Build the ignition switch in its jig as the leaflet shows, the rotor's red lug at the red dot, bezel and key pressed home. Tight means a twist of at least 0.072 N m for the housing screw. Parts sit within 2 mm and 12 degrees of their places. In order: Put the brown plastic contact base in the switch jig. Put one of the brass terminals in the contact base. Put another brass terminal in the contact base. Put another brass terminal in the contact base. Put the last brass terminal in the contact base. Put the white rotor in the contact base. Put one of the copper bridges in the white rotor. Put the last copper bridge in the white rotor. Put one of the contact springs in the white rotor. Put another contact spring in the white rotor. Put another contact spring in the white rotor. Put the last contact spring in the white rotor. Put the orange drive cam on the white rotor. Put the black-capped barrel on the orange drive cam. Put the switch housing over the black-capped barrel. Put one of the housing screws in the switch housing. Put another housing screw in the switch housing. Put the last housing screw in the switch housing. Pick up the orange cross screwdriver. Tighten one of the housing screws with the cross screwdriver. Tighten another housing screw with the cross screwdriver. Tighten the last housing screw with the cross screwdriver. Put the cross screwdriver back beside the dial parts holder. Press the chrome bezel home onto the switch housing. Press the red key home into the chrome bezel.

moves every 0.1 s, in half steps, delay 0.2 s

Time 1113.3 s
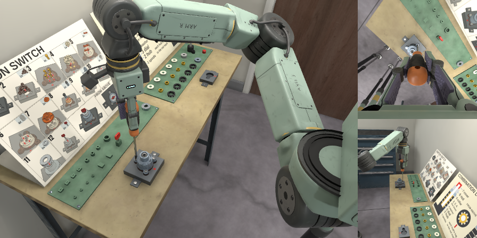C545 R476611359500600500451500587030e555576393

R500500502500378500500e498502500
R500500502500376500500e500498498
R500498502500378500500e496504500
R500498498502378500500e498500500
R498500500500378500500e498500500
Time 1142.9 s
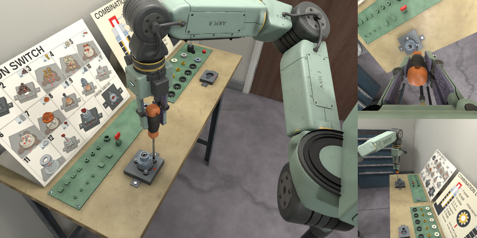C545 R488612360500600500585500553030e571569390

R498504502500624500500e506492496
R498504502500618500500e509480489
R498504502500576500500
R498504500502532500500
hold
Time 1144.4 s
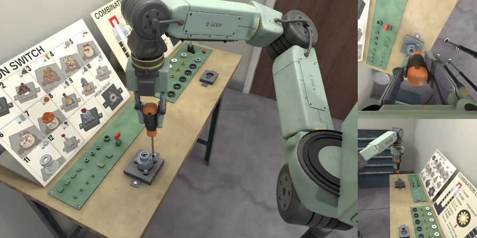C545 R488611360500600500600500510030e568576393

R500500500500378500500e498502500
R500500500500376500500e500500500
R500498500500380500500e502494498
R502500500500376500500e500500500
R502500500500378500500e498502500
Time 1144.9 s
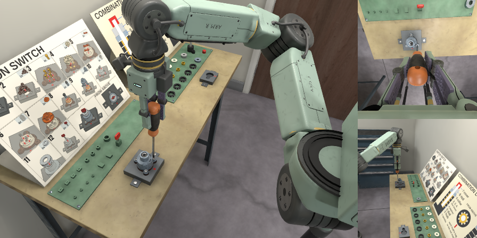C545 R488611360500600500537500593030e567577393

R500500500500376500500e500496498
R500500500500378500500e500498498
R500500500500378500500e498502500
R500500500500378500500e500500500
R500498502500374500500e500496498
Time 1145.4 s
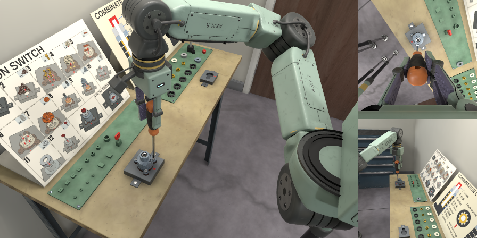C545 R488611360500600500434500575030e568576393

R498498500500376498500e500502502
R498500500500378498500e498498500
R500500500500376500500e502496498
R500500500500378500500e500500500
R500500500500384500500e502498500
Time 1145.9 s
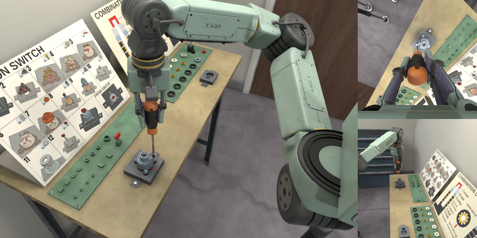C545 R488611360500600500403500475030e567576393

R500508500500424500500
R500514502500478500500
R500512500500544500500e513480491
R500506502500592500500e517464485
R502506498502620500500
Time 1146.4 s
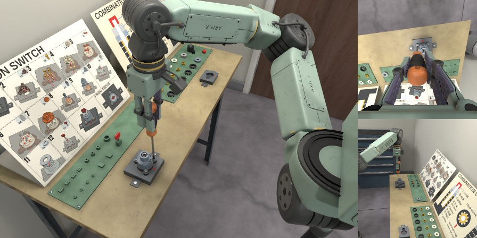C545 R488612360500600500446500416030e568577393

R502506500500626500500e515468485
R502506500500626500500e509480489
R500506500500626500500e502498498
R498506500500624498500e496506502
R500506498500626500500e494508504
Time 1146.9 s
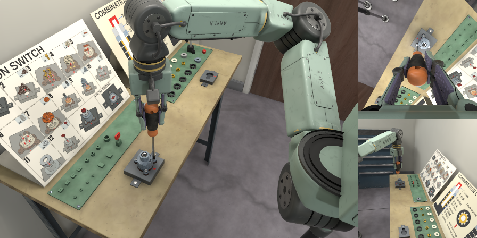C545 R488612360500600500400500507030e572568390

R500506500500626500500e502498500
R498506500500626500500e502498500
R500506502498626500500e500506502
R498506500500626500500e502502502
R502506500500626502500e504498498
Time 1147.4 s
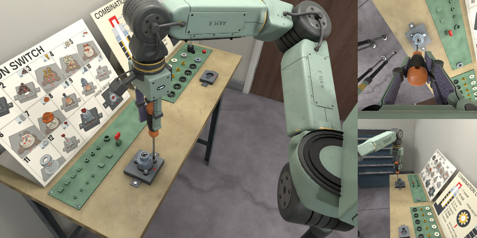C545 R488612360501600500460500592030e571568390

R498506500500626500500e500500500
R498506500500624500500e496512506
R498506500500624500500e498506504
R500506500500628502500e504502500
R500506502500628502500e502504502
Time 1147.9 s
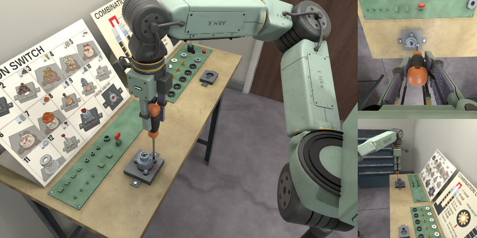C545 R488612360501600500554500584030e571568390

R498506502500626500500e500504502
R498506502500624500500e502496498
R498506502500626500500e508488494
R502506502500616502500e504498498
R498506502500578500500e500506504
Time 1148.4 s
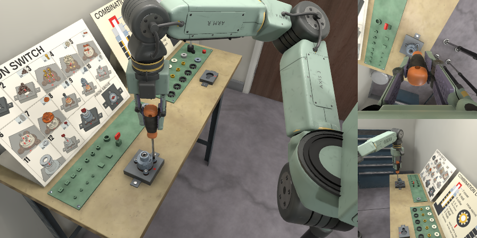C545 R488612360501600500599499490030e571568389

R500506502500532500500
hold
hold
R500498498502496500500
R500490498502486500500
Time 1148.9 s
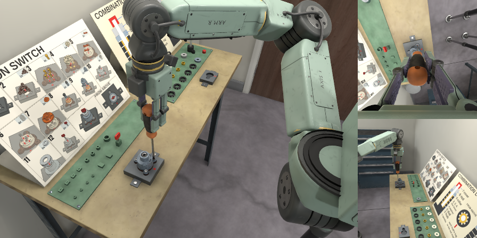C545 R488612360500600499579500439030e572568389

R500488502500450500500
R500494500500414500500e477546521
R500500500500388500500
R496502500500380498500e481532513
R498500500500378498500e494500500
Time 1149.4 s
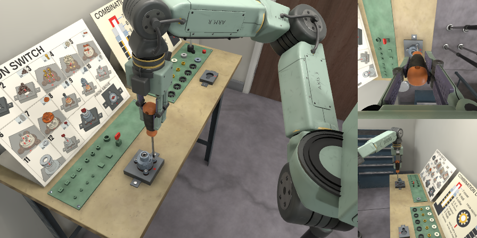C545 R488611360500600500595500468030e570572391

R502498498500378500500e498496498
R504498500500376502500e502504502
R500500500500376500500e504500500
R500500500500378500500e502496498
R502500500500380500500e500502500
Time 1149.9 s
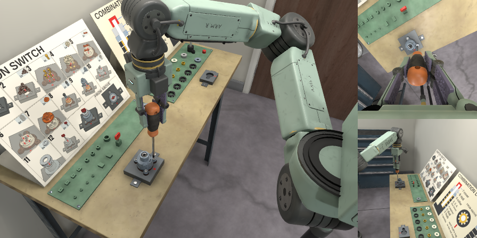C545 R488611360500600500572500569030e568576393

R502500500500376500500e502500500
R500500500500376500500e502496498
R500500500500378500500e498500500
R502500500500376500500e500504502
R498500500500378498500e498494498
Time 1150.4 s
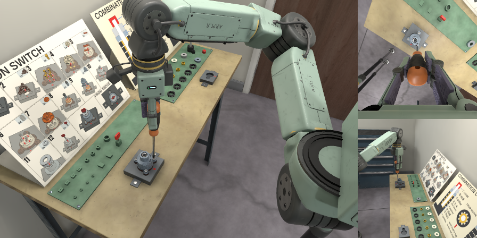C545 R488611360500600500472500596030e568576393

R498498500500376498500e500498500
R500498500500378500500e498504502
R500500500500376500500e504498500
R500500502500378500500e502496498
R500500502500376500500e498504500
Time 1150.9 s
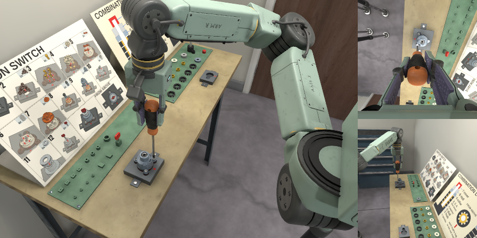C545 R488611360500600500402500519030e568576393

R500500502500378500500e500502500
R500502500500384500500e500500500
R500508500500428500500e504494498
R500514500500470500500e508488496
R502510500e506490496
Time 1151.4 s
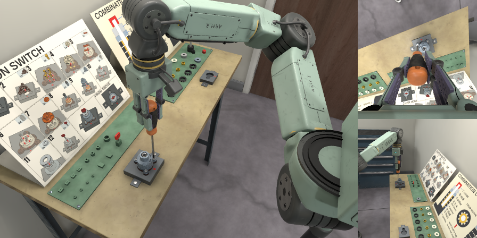C545 R488611360500600500436500423030e568576393

R502506500e500494496
hold
R498506500500500498500
hold
hold
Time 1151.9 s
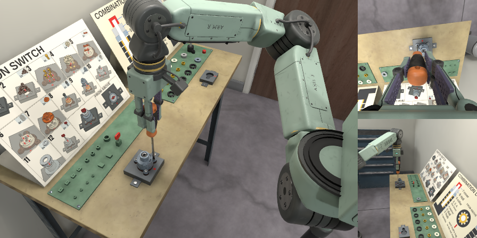C545 R488612360500600500447500415030e569575392

R502506502500508500500
R502506502500540500500
R502504500500576500500
R498504500500596498500
R498506500500602498500
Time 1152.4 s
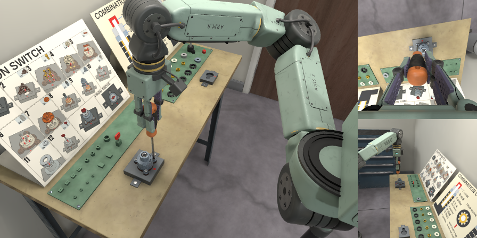C545 R488612360500600500439500421030e570573392

R502506500500600500500e515464479
R502504500500602500500e511480489
R500504500500602500500e504494498
R500506500500602500500e496498498
R500506500500602500500e500502500
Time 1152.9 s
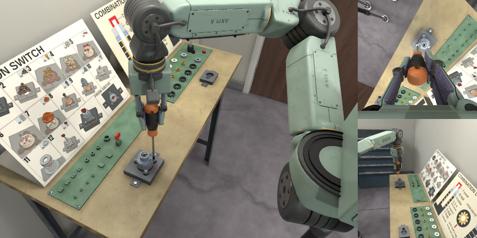C545 R488612360500600500400500503030e573564387

R500506500500600500500e500502500
R500504500500602500500e498504502
R500504500500602500500e500504502
R500504500500600500500e500502502
R500504500500600500500e500500500
